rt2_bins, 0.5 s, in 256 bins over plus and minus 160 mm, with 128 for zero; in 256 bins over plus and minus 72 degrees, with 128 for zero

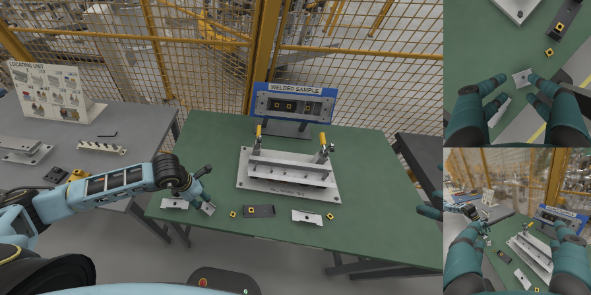R 317 -331 1251, 66 72 -21, 74 -68 -3, 112, tips 19 -66 131, 19 66 131, -19 66 131, -19 -66 131. L 372 125 928, 19 -24 -95, -77 -64 1, 32, tips 19 24 131, 19 -24 131, -19 -24 131, -19 24 131. Base. Camera 126 11 1506, 63 10 -77, 15 -99 0

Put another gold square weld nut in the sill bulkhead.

0 128 128 128 128 128 128 0 128 128 128 128 128 128 128 128 128 128 128 128 128 128 128 128 128 128 182 128 128 128 128 128 128 128 128 128 128 128 128 128 129 144
